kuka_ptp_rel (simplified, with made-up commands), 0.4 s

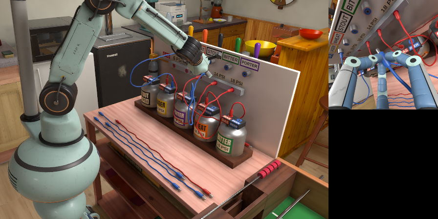R joints 29 17 105 74 43 74, 588 -148 403, 73 31 -61, -56 -25 -79, 9, tips 0 -10 144, 13 5 144, -13 4 144. Torso joints 311. Base. Camera -305 -945 844, 57 67 -47, 78 -63 3

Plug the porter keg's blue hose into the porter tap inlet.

PTP_REL {A1 -1.88, A2 7.71, A3 -12.50, A4 -3.32, A5 -11.12, A6 14.91}
GRIP(0.0)
